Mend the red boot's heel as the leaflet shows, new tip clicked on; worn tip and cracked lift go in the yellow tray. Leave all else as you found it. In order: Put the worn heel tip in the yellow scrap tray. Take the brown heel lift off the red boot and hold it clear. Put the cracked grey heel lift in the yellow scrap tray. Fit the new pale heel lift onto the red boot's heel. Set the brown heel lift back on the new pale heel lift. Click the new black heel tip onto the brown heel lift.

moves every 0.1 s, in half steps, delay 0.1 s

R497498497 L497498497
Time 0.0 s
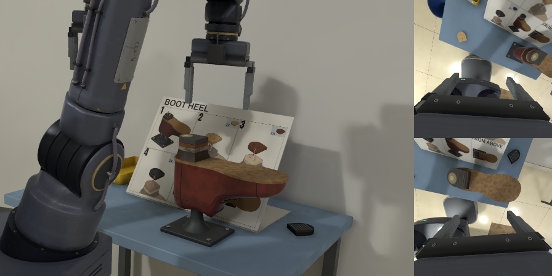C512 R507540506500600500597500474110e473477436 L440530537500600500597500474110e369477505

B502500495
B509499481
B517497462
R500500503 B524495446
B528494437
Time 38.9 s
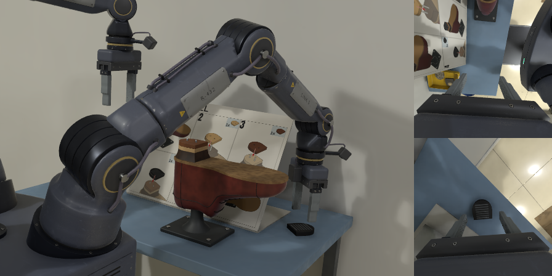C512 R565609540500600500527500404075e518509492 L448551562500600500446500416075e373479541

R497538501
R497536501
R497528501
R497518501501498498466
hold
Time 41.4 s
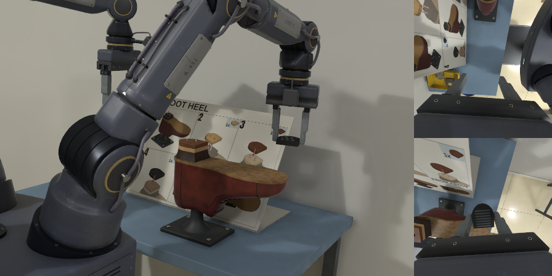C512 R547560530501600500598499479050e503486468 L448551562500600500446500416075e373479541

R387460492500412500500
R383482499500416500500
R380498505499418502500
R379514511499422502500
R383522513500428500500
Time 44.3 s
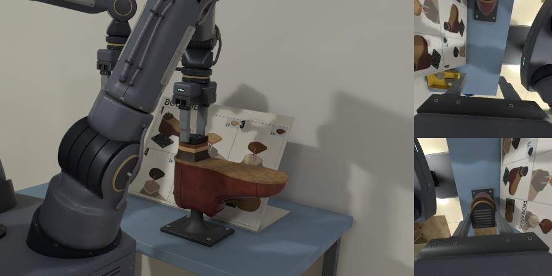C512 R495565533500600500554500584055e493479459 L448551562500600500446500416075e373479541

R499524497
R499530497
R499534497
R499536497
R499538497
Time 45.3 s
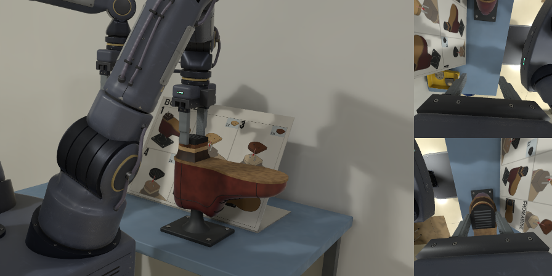C512 R495566533501600501554498584055e493479460 L448551562500600500446500416075e373479541

R497496496
R497494496
hold
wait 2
R498496499
R498498499499498502519
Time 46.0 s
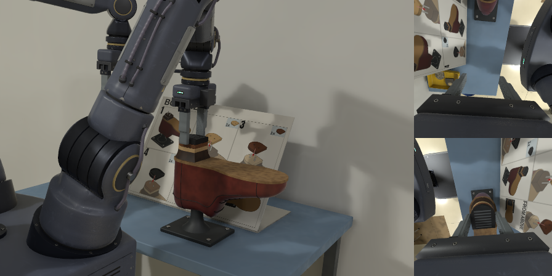C512 R495566533501600501554499584055e493479459 L448551562500600500446500416075e373479541

hold
hold
hold
hold
R498500499497500501500
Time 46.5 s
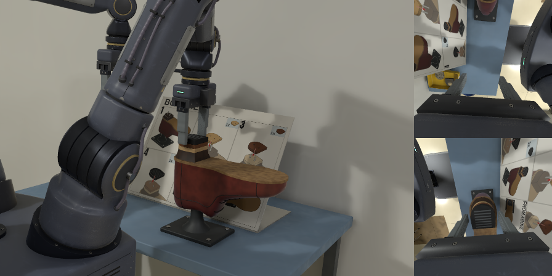C512 R495565533500600501554499584074e493479459 L448551562500600500446500416075e373479541

hold
R499490497
R497478496500500500536
R494460490
R490446484
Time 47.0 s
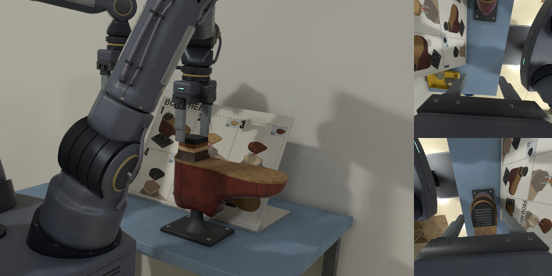C512 R495563533500600500554500584095e493479459 L448551562500600500446500416075e373479541

R486434470
R482434461499500502500
R481434458
R483440464497500501500
R487456473
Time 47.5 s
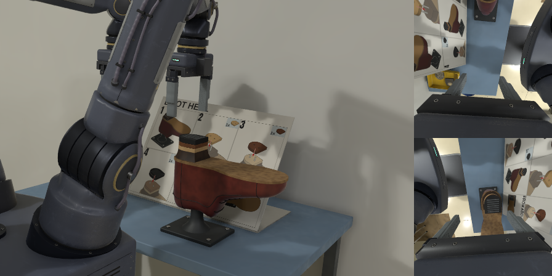C512 R492547525499600500554500584110e488477449 L448551562500600500446500416075e373479541

R490472481
hold
hold
hold
hold
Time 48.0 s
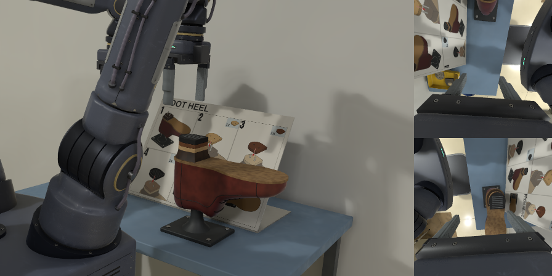C512 R490542522499600499554501584110e486477445 L448551562500600500446500416075e373479541

hold
hold
hold
hold
hold
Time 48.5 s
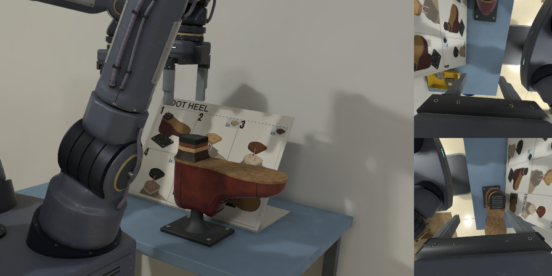C512 R490542522499600499554501584110e486477445 L448551562500600500446500416075e373479541

done
